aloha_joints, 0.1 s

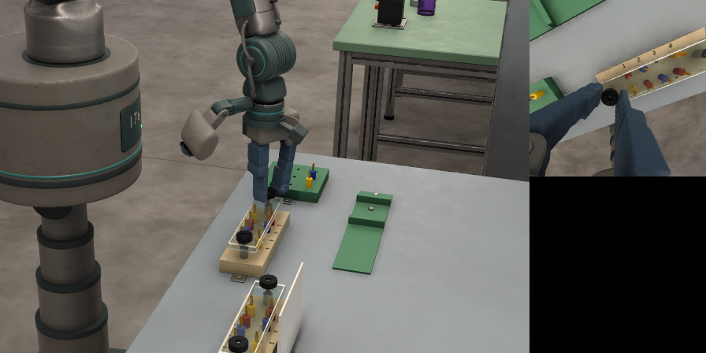R joints 31 45 112 -1 22 -162, 459 -257 68, 0 -1 -100, -74 -67 0, 25. Torso joints 313. Camera 601 -1638 752, -9 90 -43, 99 11 3
[0.537, 0.785, 1.963, -0.014, 0.385, -2.834, 0.28, 0.313]

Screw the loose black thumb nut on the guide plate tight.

[0.537, 0.785, 1.962, -0.012, 0.384, -2.806, 0.24, 0.313]
